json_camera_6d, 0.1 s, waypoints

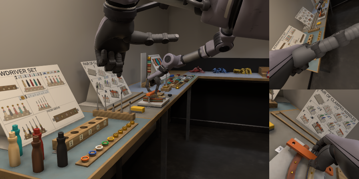R 113 12 1455, 0 98 18, -93 -7 37, 18, tips 15 29 124, 22 62 125, 5 62 125, -12 43 55, -28 41 51. L -24 -17 512, 6 100 1, 31 -1 -95, 76, tips 122 -1 32, 30 -143 97, 5 -40 64, -11 -38 59, -27 -36 55. Base. Camera 1196, 0 -98 -18
{"right": {"position": [0.113, 0.012, 1.455], "rotation": [-0.374, 0.161, -0.913, -0.927, -0.068, 0.368], "gripper": 0.018, "thumb": [0.015, 0.029, 0.124], "index": [0.022, 0.062, 0.125], "middle": [0.005, 0.062, 0.125], "ring": [-0.012, 0.043, 0.055], "little": [-0.028, 0.041, 0.051]}, "left": {"position": [-0.024, -0.017, 0.512], "rotation": [0.948, -0.064, 0.313, 0.313, -0.006, -0.950], "gripper": 0.076, "thumb": [0.122, -0.001, 0.032], "index": [0.030, -0.143, 0.097], "middle": [0.005, -0.040, 0.064], "ring": [-0.011, -0.038, 0.059], "little": [-0.027, -0.036, 0.055]}, "base": [0.000, 0.000, 0.000]}

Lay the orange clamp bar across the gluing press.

{"right": {"position": [0.112, 0.012, 1.454], "rotation": [-0.379, 0.159, -0.912, -0.925, -0.073, 0.372], "gripper": 0.004, "thumb": [0.019, 0.057, 0.114], "index": [0.021, 0.047, 0.119], "middle": [0.005, 0.051, 0.120], "ring": [-0.012, 0.043, 0.055], "little": [-0.028, 0.040, 0.051]}, "left": {"position": [-0.024, -0.017, 0.513], "rotation": [0.947, -0.067, 0.313, 0.313, -0.006, -0.950], "gripper": 0.075, "thumb": [0.122, -0.001, 0.032], "index": [0.031, -0.143, 0.097], "middle": [0.005, -0.040, 0.064], "ring": [-0.011, -0.036, 0.060], "little": [-0.027, -0.035, 0.055]}, "base": [0.000, 0.000, 0.000]}
